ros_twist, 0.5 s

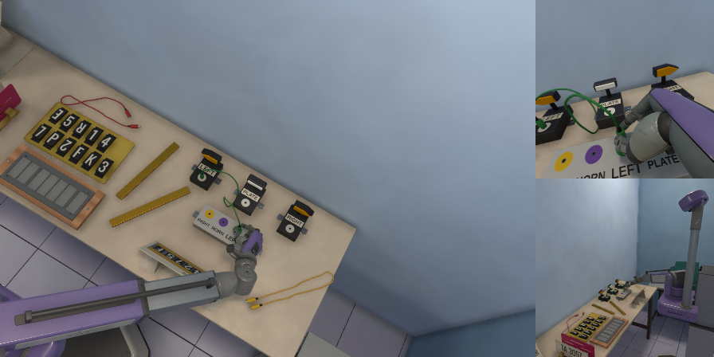R 665 -331 78, 33 69 -64, 91 -42 1, 0, tips 14 38 121, 16 62 122, 7 32 70, -7 28 64, -17 31 57. Camera 186 -455 1504, 43 8 -90, 48 -86 15

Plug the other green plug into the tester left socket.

twist: {linear: {x: 0.000, y: 0.004, z: -0.019}, angular: {x: 0.00, y: 0.00, z: 0.00}}
gripper: {position: 0.000}
thumb: {thumb_x: 0.000, thumb_y: 0.000, thumb_z: 0.000}
index: {index_x: 0.000, index_y: 0.000, index_z: 0.000}
middle: {middle_x: 0.000, middle_y: 0.000, middle_z: 0.000}
ring: {ring_x: 0.000, ring_y: 0.000, ring_z: 0.000}
little: {little_x: 0.000, little_y: 0.000, little_z: 0.000}
